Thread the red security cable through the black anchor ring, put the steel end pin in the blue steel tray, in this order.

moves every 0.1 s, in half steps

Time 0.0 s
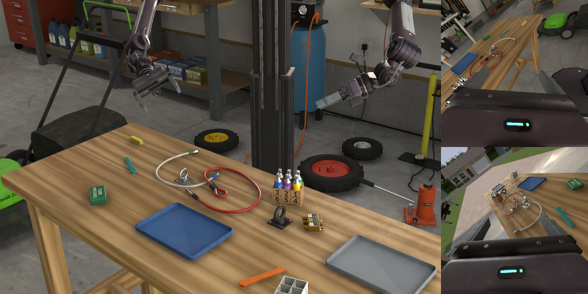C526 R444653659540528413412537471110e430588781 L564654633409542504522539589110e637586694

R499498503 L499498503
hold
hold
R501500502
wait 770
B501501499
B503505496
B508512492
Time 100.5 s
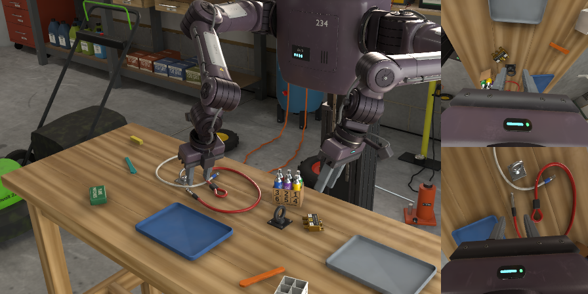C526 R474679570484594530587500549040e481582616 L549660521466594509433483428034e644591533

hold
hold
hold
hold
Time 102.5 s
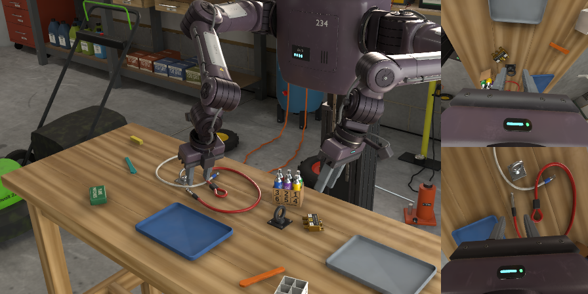C526 R474679570484594530587500549040e481582616 L549660521466594509433483428034e644591533

hold
hold
hold
hold
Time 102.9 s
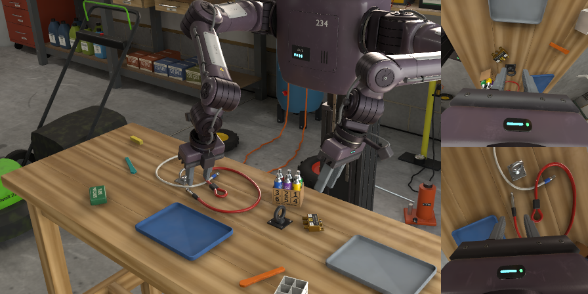C526 R474679570484594530587500549040e481582616 L549660521466594509433483428034e644591533

hold
hold
hold
hold
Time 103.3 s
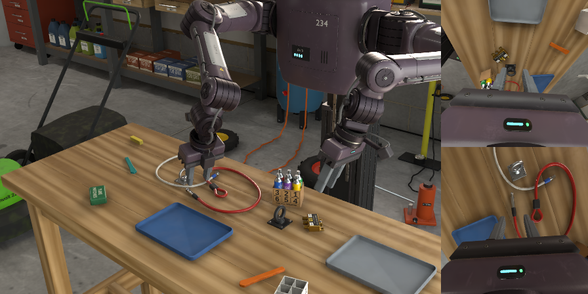C526 R474679570484594530587500549040e481582616 L549660521466594509433483428034e644591533

hold
hold
hold
hold
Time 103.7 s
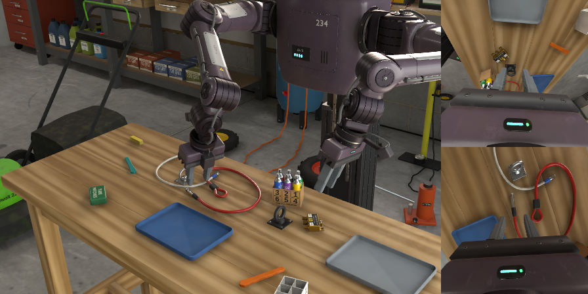C526 R474679570484594530587500549040e481582616 L549660521466594509433483428034e644591533

hold
hold
hold
hold
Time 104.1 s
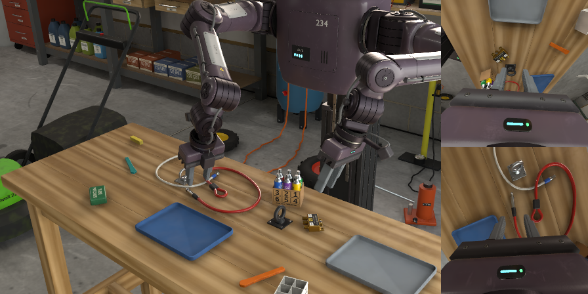C526 R474679570484594530587500549040e481582616 L549660521466594509433483428034e644591533

hold
hold
hold
hold
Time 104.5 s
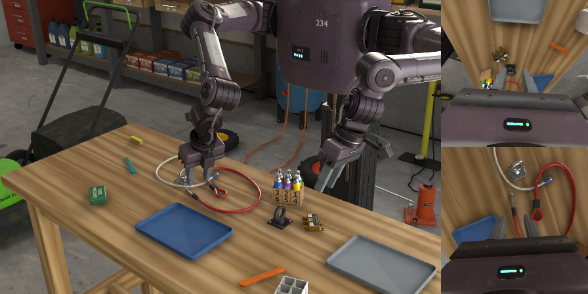C526 R474679570484594530587500549040e481582616 L549660521466594509433483428034e644591533

hold
hold
hold
hold
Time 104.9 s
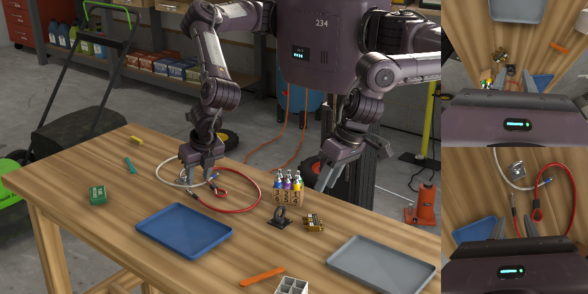C526 R474679570484594530587500549040e481582616 L549660521466594509433483428034e644591533

hold
hold
hold
hold
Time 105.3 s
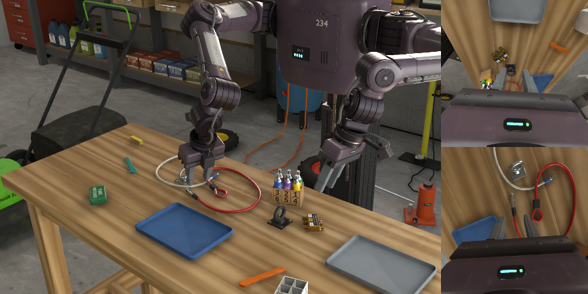C526 R474679570484594530587500549040e481582616 L549660521466594509433483428034e644591533

hold
hold
hold
hold
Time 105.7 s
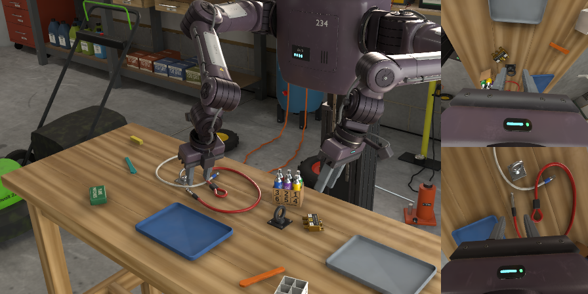C526 R474679570484594530587500549040e481582616 L549660521466594509433483428034e644591533

R498512508e507504493
R494526513501498502500e507502496
R491538515498496501500e506506494
R489544516498496501500e502512496
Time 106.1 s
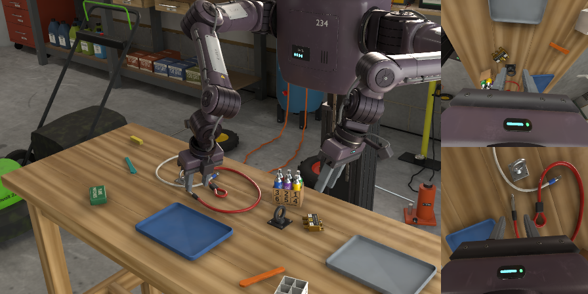C526 R473684571483594530586500550040e482582616 L549660521466594509433483428034e644591533

R492540514500496500500e502516496
R496530509
R499524506
R498520504
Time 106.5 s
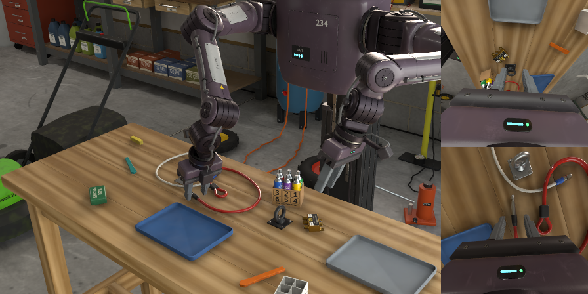C526 R471693573482594530586500552040e482586615 L549660521466594509433483428034e644591533

R499512503
hold
hold
R500498504500500500460
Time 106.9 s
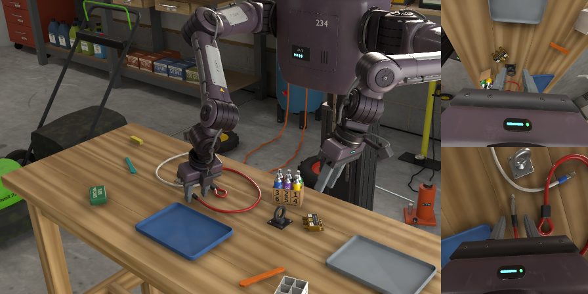C526 R471694573482594529586500552040e482587615 L549660521466594509433483428034e644591533

hold
hold
hold
hold
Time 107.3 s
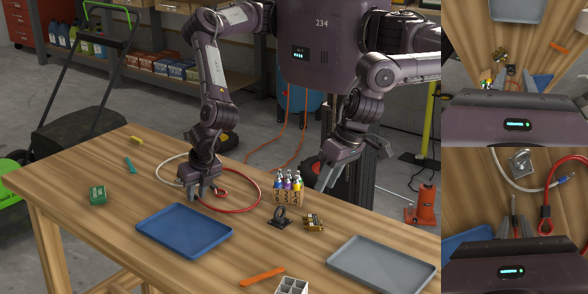C526 R471694573482594530586500552017e482587615 L549660521466594509433483428034e644591533

hold
hold
hold
hold
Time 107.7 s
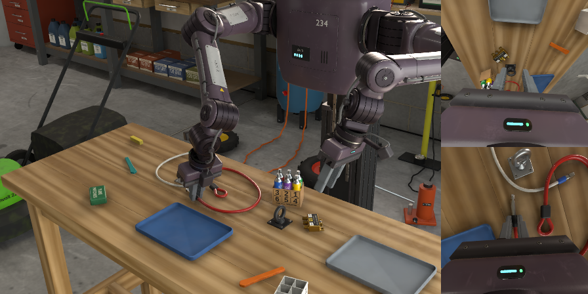C526 R471694573482594530586500552011e482587615 L549660521466594509433483428034e644591533

hold
hold
hold
R498498504
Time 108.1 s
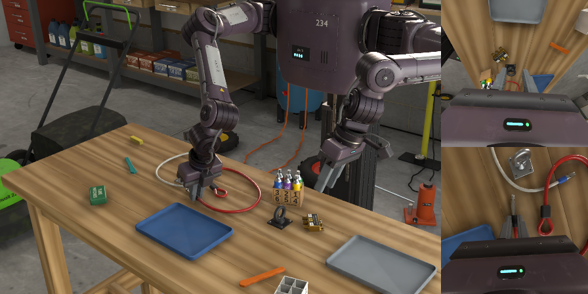C526 R471694573482594530586500552011e482587615 L549660521466594509433483428034e644591533

hold
hold
hold
hold
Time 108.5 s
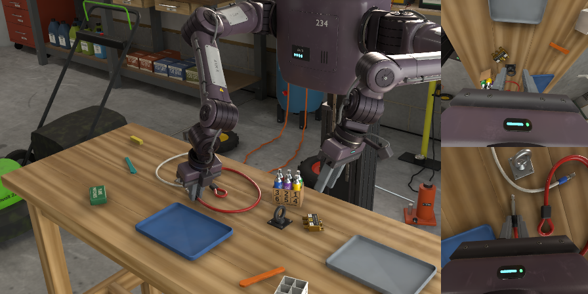C526 R471694573482594530586500552011e482587615 L549660521466594509433483428034e644591533

hold
hold
hold
hold
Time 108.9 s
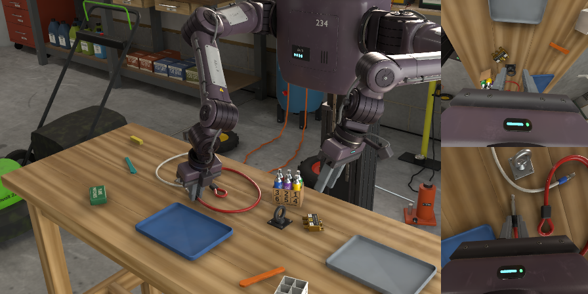C526 R471694573482594530586500552011e482587615 L549660521466594509433483428034e644591533

hold
R499480503
R499458503498498501500
R501432502498496501500
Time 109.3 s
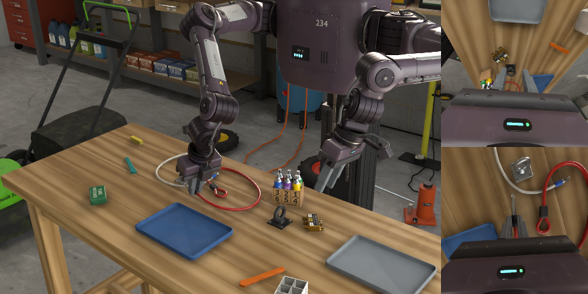C526 R471687573481594529585501553011e481584616 L549660521466594509433483428034e644591533

R502410503500494500500
R500396504502492499500e512428511
R500392504502492499500e525416513
R499392503500494500500e535416513
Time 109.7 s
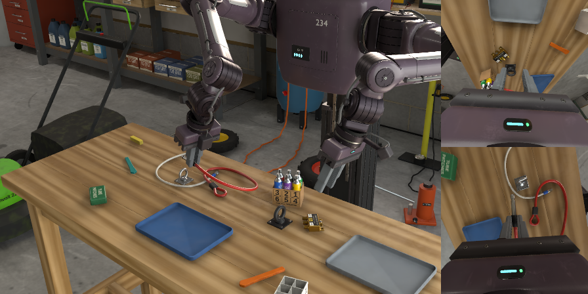C526 R471665573480594528582501558011e482567620 L549660521466594509433483428034e644591533

R499390503500494500500e536424515
R499390503500492500500e541428516
R500394504502492499500e547436515
R500398504502486499500e554438518
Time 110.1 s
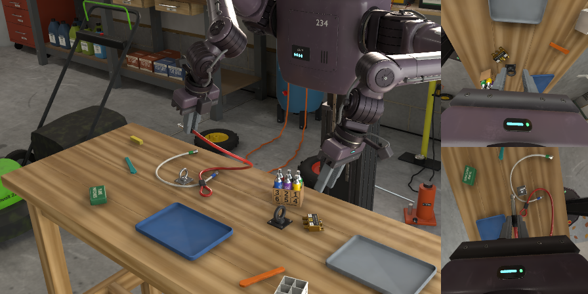C526 R471641573478594526578501563011e491550625 L549660521466594509433483428034e644591533

R501402502500480500500e552444519
R500406500500472500500e544454521
R498412501500466500500e538460523
R498414501500464500500e539464525
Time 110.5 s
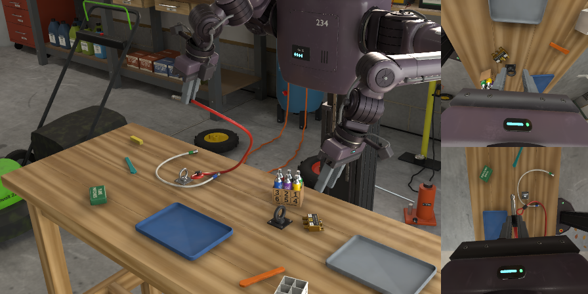C526 R471620572472594520561501579011e501538632 L549660521466594509433483428034e644591533

R500414500502464499500e541468524
R502412499502464499500e544470521
R502410499500464500500e543474520
R506412494500462500500e539482516
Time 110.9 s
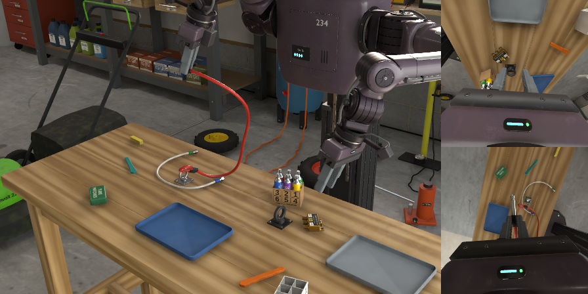C526 R471601571467594512536501593011e510530639 L549660521466594509433483428034e644591533

R512420490500462500500
R513442487500464500500
R513466487500464500500
R511482491502464499500
